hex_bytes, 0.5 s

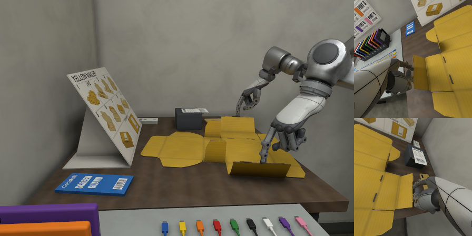R 328 232 968, 19 97 -12, -82 22 52, 0, tips 27 86 102, 32 119 130, 5 44 70, -11 41 64. L 282 232 542, 22 97 7, 92 -23 33, 0, tips 27 -85 102, 33 -119 130, 5 -44 70, -11 -41 64. Base. Camera 315, 0 26 97, 100 -1 0

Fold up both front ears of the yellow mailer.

85D791720800800800FFF8008008007E8813809800800800800800800857868725800800800FFF8008008007E77EB7FC800800800800800800800800800
